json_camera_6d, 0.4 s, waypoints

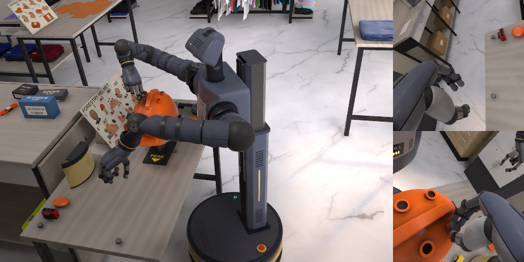R -252 -156 1686, 11 81 57, 32 52 -79, 14, tips 14 31 124, 24 61 125, 6 61 125, -10 43 56, -22 42 50. L -265 154 1275, 9 82 57, 97 -21 15, 34, tips 15 -22 124, 23 -71 125, 6 -71 126, -10 -41 66, -22 -39 59. Base. Camera 1163, -9 -81 -58
{"right": {"position": [-0.252, -0.156, 1.686], "rotation": [0.941, -0.272, 0.201, 0.319, 0.517, -0.794], "gripper": 0.014, "thumb": [0.014, 0.031, 0.124], "index": [0.024, 0.061, 0.125], "middle": [0.006, 0.061, 0.125], "ring": [-0.010, 0.043, 0.056], "little": [-0.022, 0.042, 0.050]}, "left": {"position": [-0.265, 0.154, 1.275], "rotation": [-0.244, -0.535, 0.808, 0.965, -0.212, 0.151], "gripper": 0.034, "thumb": [0.015, -0.022, 0.124], "index": [0.023, -0.071, 0.125], "middle": [0.006, -0.071, 0.126], "ring": [-0.010, -0.041, 0.066], "little": [-0.022, -0.039, 0.059]}, "base": [0.000, 0.000, 0.000]}

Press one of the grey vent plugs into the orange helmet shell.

{"right": {"position": [-0.252, -0.148, 1.691], "rotation": [0.936, -0.304, 0.177, 0.318, 0.519, -0.794], "gripper": 0.000, "thumb": [0.017, 0.054, 0.116], "index": [0.022, 0.050, 0.121], "middle": [0.006, 0.050, 0.120], "ring": [-0.011, 0.044, 0.056], "little": [-0.022, 0.042, 0.050]}, "left": {"position": [-0.265, 0.154, 1.275], "rotation": [-0.244, -0.535, 0.809, 0.965, -0.212, 0.151], "gripper": 0.034, "thumb": [0.014, -0.021, 0.124], "index": [0.023, -0.071, 0.125], "middle": [0.006, -0.071, 0.126], "ring": [-0.010, -0.041, 0.065], "little": [-0.021, -0.039, 0.059]}, "base": [0.000, 0.000, 0.001]}
